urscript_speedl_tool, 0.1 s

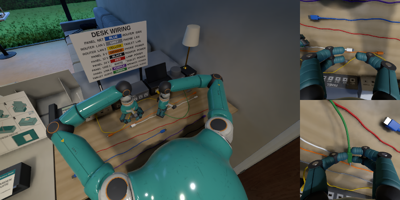R 77 720 557, 0 100 -1, -52 -1 -85, 6, tips 0 -13 129, 12 10 130, -12 10 130. L -105 624 442, 7 100 -1, -87 6 -48, 23, tips 0 21 129, 12 -19 131, -12 -19 130. Base. Camera 754, -1 72 69, 100 1 0

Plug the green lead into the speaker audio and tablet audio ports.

speedl(in_tool([-0.007, -0.021, -0.037, 0.00, 0.00, 0.04]), a=5) # right
rq_move(255) # right
set_thumb([0.000, 0.000, 0.000]) # right
set_index([0.000, 0.000, 0.000]) # right
set_middle([0.000, 0.000, 0.000]) # right
speedl(in_tool([0.000, 0.000, 0.000, 0.00, 0.00, 0.00]), a=5) # left
rq_move(208) # left
set_thumb([0.000, 0.000, 0.000]) # left
set_index([0.000, 0.000, 0.000]) # left
set_middle([0.000, 0.000, 0.000]) # left
set_base([0.000, 0.000, 0.00])
